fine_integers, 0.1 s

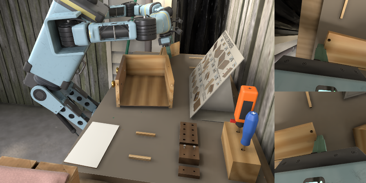R 568 2 102, 25 -6 -97, -21 -98 1, 0. L 620 254 102, 24 -4 -97, -20 -98 -1, 0. Base. Camera 347 -1309 551, 2 89 -46, 100 -2 0
56757,168,10183,30660,-3216,3926,0,61977,25398,10237,30895,-3131,3869,0,0,0,0

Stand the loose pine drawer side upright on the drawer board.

56530,745,11477,30358,-3218,5942,18,61623,25117,11436,30258,-3163,5871,0,-5,-13,0
